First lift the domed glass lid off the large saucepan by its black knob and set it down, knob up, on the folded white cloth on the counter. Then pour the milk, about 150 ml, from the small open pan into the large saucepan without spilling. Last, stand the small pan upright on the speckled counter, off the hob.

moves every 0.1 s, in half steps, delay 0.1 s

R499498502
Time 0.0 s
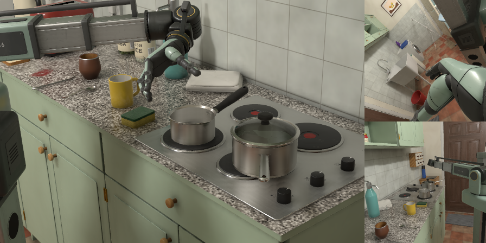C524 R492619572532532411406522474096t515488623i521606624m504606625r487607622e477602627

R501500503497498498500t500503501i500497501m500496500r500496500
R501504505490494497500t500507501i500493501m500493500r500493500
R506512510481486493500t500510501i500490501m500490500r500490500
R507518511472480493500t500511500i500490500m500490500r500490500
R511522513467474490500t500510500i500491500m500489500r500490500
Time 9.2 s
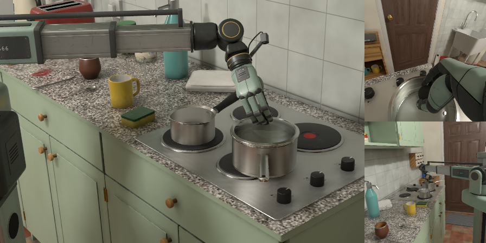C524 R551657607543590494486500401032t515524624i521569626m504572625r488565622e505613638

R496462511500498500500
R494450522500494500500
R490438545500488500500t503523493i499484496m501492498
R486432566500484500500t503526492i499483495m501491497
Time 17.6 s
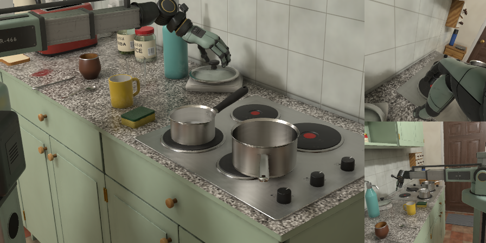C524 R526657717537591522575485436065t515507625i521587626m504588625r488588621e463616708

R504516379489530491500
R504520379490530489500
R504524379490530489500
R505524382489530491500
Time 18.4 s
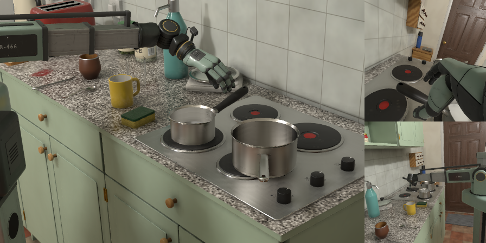C524 R528664676549587498548471417066t515507625i521587626m504588625r488588621e464626688

R500504477
R499500490498504499500
hold
R499498502
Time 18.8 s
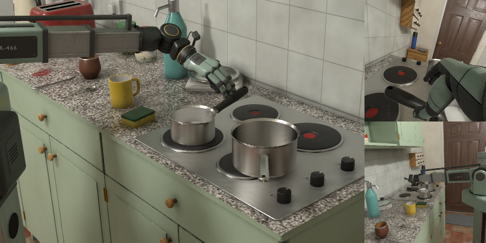C524 R528665673549587495546470416066t515507625i521587626m504588625r488588621e465627687

hold
hold
hold
R500500504
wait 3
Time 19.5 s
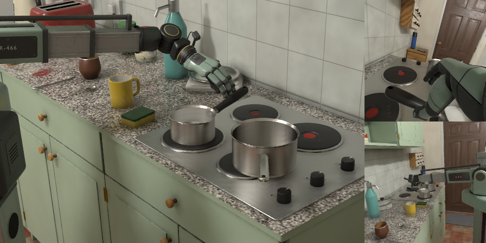C524 R528665673550587495545469416066t515507625i521587626m504588625r488588621e465628687

Ri500501500
Rt516507501i501510499m500504501r500501500
Rt544531494i502528492m500518501r499510500
Rt554556477i504542482m500538496r498525498
Rt535572459i504537480m501553481r496543486
Rt498567456i504527480m501544477r496538482
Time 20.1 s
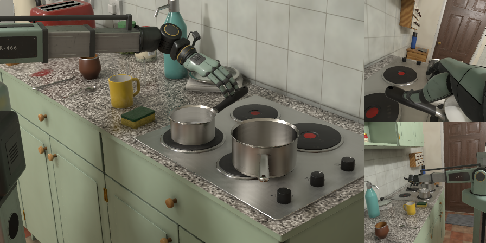C524 R528665673550587495545469416058t568548612i524623614m504618625r486607621e465628687

Rt485542471r497528481
Rt488518487i501505495m500504496r499509493
Rt494506496i499493506m500495503r500500499
Rt499500500i498471514m500477513r501488508
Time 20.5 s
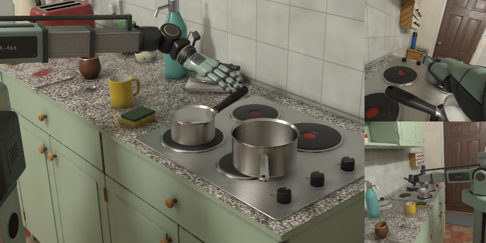C524 R528665673550587495545469416029t561602575i527641599m504650606r483640602e465628687

Rt501497503i497452509m500455512r502468512
Ri498455499m500446502r503453505
Rt505494504i499470492m500460493r503456495
Rt504496503r501475493
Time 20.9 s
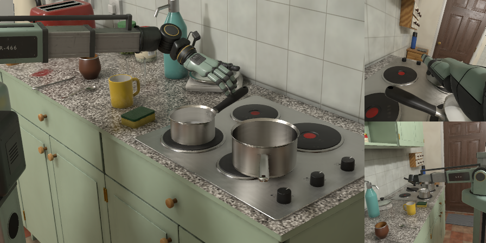C524 R528665673550587495545469416000t561599577i524589608m504595616r486596613e465628687

hold
Rr500496498
R499500502
R501506503
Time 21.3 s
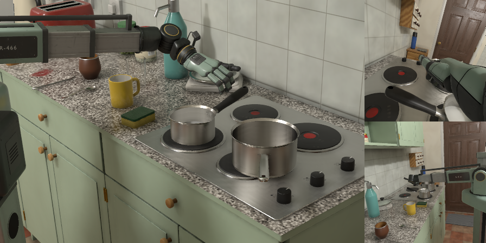C524 R528665673550587495545469416000t564596580i523580605m504585611r487579606e465628687

R505514503
R511526504
R517540503
R522552506
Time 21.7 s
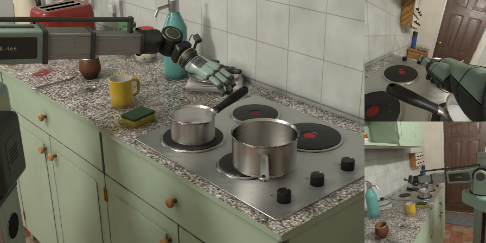C524 R530669674550587495545469416000t564596580i523580605m504585611r487579606e467631688

R524560507500498500500
R522560510
R515554514
R508542518
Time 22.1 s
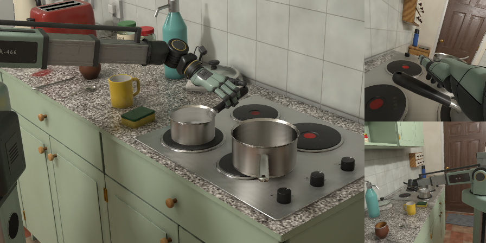C524 R534678675550587496546469417000t564596580i523580605m504585611r487579606e470638688

R501530522
R494520522
R491512520
R493506517
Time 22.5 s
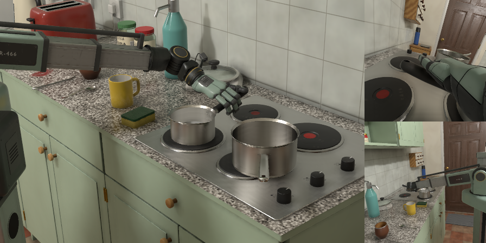C524 R534684679550587496546469417000t564596580i523580605m504585611r487579606e471644692

R496502511
hold
R498500503
Ri499495498m500494497r501494498
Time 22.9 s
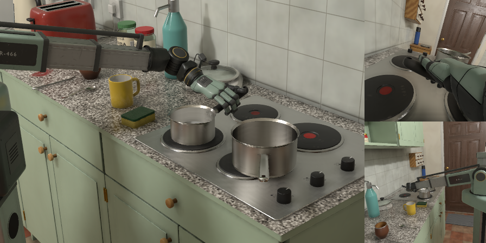C524 R533685680550587496546470417000t564596580i523580605m504585611r487579606e470645693

Ri499487493m500485492r501486493
Ri499487493m500486492r501487492
Ri500495497m500487491r500488491
Ri500505503m500489490r500490490
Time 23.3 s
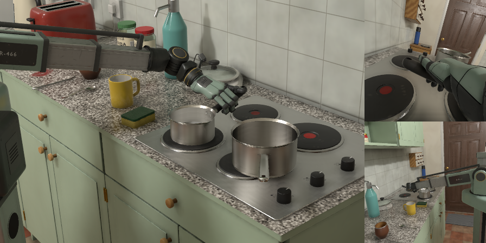C524 R533685680550587496546470417000t564596580i522568598m504568602r488564597e470645693

Rm500491489r500491490
Rm501492489r500497496
Rm501493489r500502503
Ri500497498m500499499r500499499
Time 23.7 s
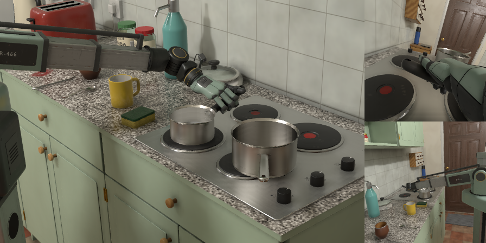C524 R533685680550587496546470417000t564596580i523574602m505556588r487557590e470645693

Rt499500500i500496498m500499499r500499498
Ri500495497m500499498
R497496501499500502500t497501499i500495497m500498497r500498497
Rt496502499i500494496m500498496r500498497
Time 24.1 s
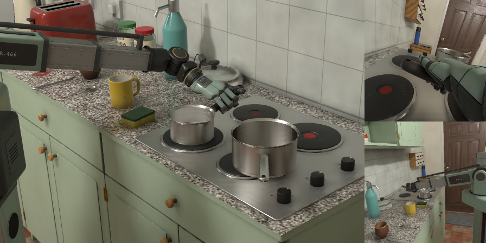C524 R533685680550587496546470417000t563596579i523568598m505555587r487555587e470645693

Rt496502499i500495496r501498497
Ri500496497m500498497r501498497
Rt499500500i500497497m500498497
Rt501499501i500497497m500498497r500498497
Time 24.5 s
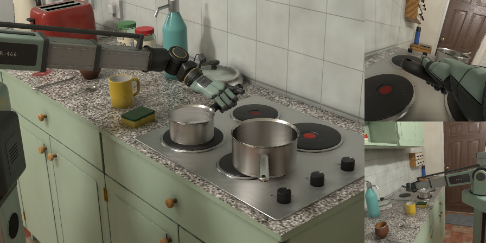C524 R533685680549587496546470417000t559598578i523562594m505553585r488553583e470645693

Rt503499501i500497497m500498497
Rt504498501
Rt504498501i500498498r500499498
R499496502m500499498
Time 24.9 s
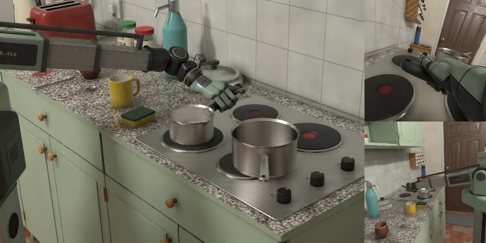C524 R533685680549587496546470417000t562597579i523559591m505551584r488551582e470645693

Ri500497497m500499497r500499498
Ri500497496r500499497
Rm500499497
Ri499498496m500499497r500499497
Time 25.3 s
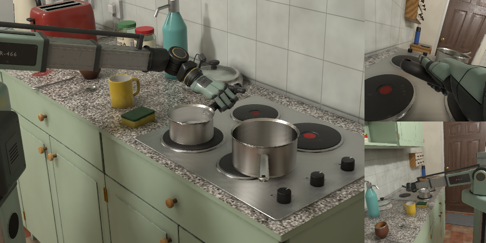C524 R533685680550587496546470417000t565596579i523556588m505550583r488550579e470645693

Rm500499497
Ri500498497m500499497r500499497
R498494499m500499497
R501490498497502498500m500499497
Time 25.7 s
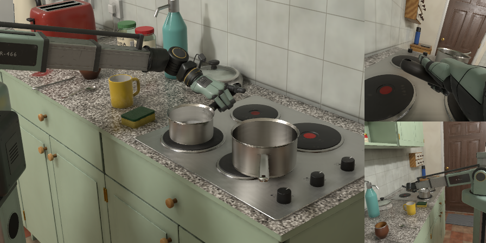C524 R533685680550587496546470417000t565596579i522555586m505548581r488549578e470645693

R503484495493504496500i500498497m500499497r500499497
R507476492490506494500m500499496
R509466489486506492500i500498497
R513456487484506488500i500498497m500499496r500499497
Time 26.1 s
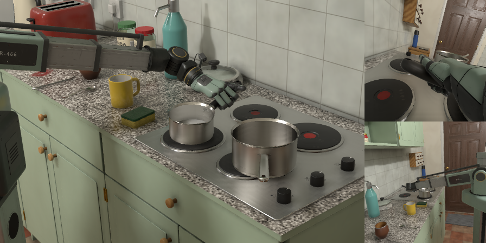C524 R534682678554584491542464417000t564597579i522553586m505546579r488547577e471645694

R512444484480504486500
R506430485480498486500i500498497m500499496
R501420487484490488500r500500497
R493416489488480493500i500498497r500500497
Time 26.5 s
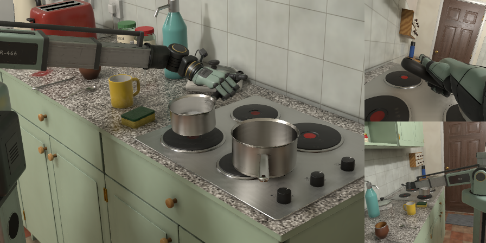C524 R537671675562577484538453421000t564597578i522551585m505544578r488545576e470641693

R487418487492472498500m500499496r500500497
R481424484495464501500r500500497
R481434477496458507500i500499497r500500497
R479448469498456511500m500500496r500500497
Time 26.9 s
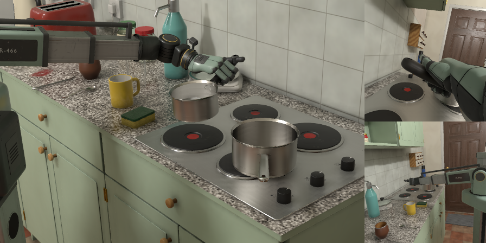C524 R535659673566575493549450429000t564597578i522551585m505543578r488544575e464634686

R480462458499456513500i500499497
R481476449501456514500m500500496r500500497
R481486442500456516500i500499497
R479490437502456517500r500500497
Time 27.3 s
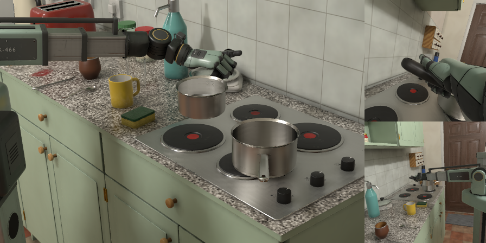C524 R531654665559580513572456447000t564597579i522550584m505543577r489543574e456624664

R478490431499456518500
R478490427497456517500i500499497
R478492427495458516500r500500497
R480492432495460513500
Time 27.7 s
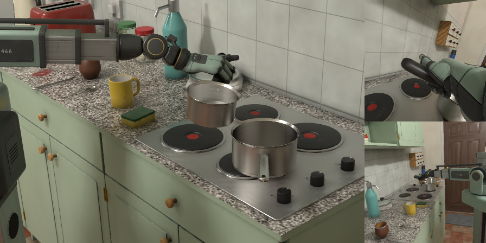C524 R527654653546584528587464466000t564597579i522550584m505542577r489542574e454620643

R481490442495464513500
R483490450494468510500
R487492462493476508500i500499497
R490494473494482506500
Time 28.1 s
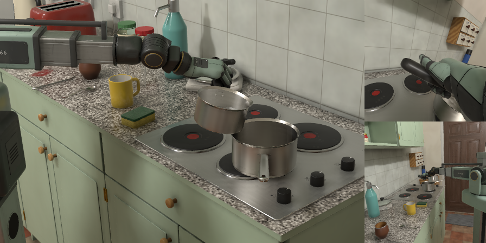C524 R524653644534587536594469484000t564597579i522549584m505542577r489542573e455617628

R492494486
R496494495492494502500
hold
R499496502491500499500r500500497
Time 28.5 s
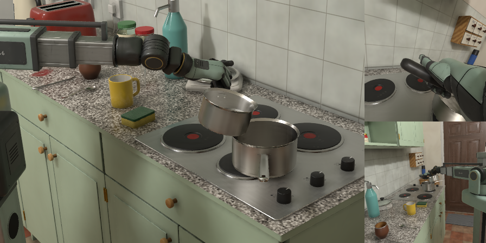C524 R523653642531588537595471489000t564597579i522549585m505542577r489542573e456616625

hold
R497496501
hold
hold
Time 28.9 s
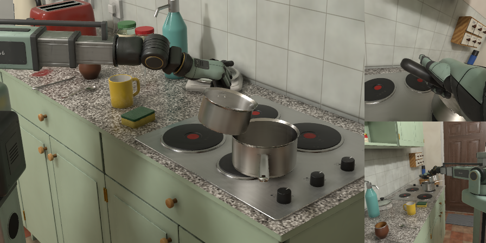C524 R523653641531588536595471489000t564597579i522549585m505542577r489542573e456616625

R499494502493500500500
R499496502
hold
R497498501
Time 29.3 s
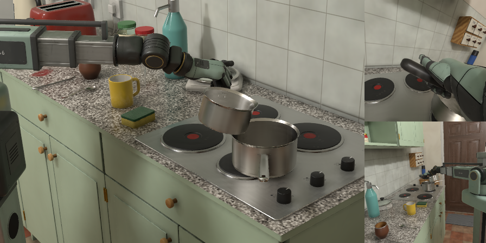C524 R523653641531588535595471489000t564597579i522549585m505542577r489542573e456616625

hold
hold
hold
R496496500492498502500
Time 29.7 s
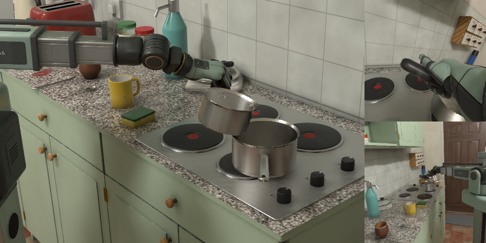C524 R523653641531588535595471489000t564597579i522549585m505542577r489542573e456616625

R492496498489498507500
R486500492485496514500
R481502489481494521500
R475504483475492527500
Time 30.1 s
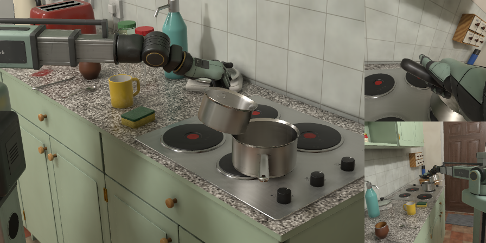C524 R521654640524592531597478493000t564597579i522549585m505542577r489542573e457614625

R474502480472490532500
R474502480471488537500
R477502480473486538500
R481498482474486536500
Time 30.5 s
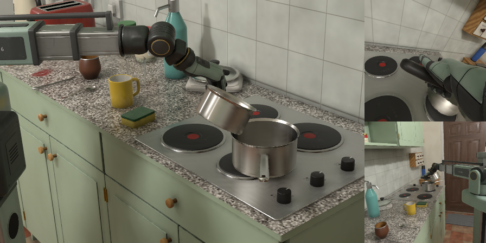C524 R517656636505598521600495500000t564597579i522549585m505542577r489542573e460609625

R482498483475488534500r500500497
R486498485476490530500
R489498487478490526500
R491498488477488524500
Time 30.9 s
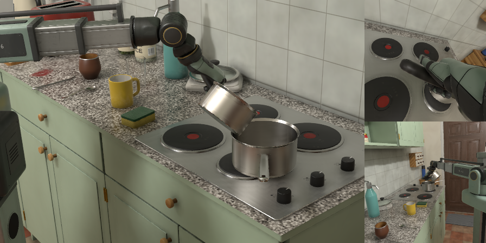C524 R513656632482598507598518508000t564597579i522549585m505542577r489542572e470603625

R490498489478488522500
R490500489478488522500m500500497
R492500490478488522500
R494500490478488522500
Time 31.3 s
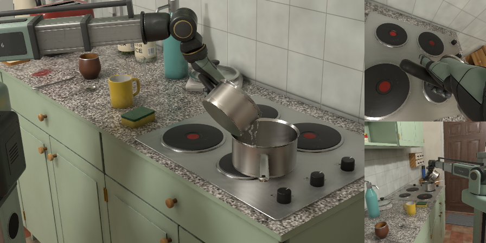C524 R510657629467594495594533512000t564597579i522548585m505542577r488542572e476602626

R494498490479488520500
R494498490477486519500
R493498489477486519500
R494500490477486519500i500499496
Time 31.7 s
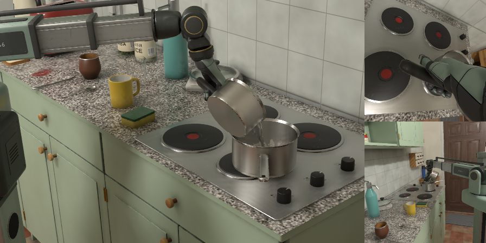C524 R509658626456588482587547515000t564596579i522548585m505542577r488542572e483601629

R494500490477488519500m500500497
R495502492474488520500
R495500492473486519500
R496500491472486520500m500500497
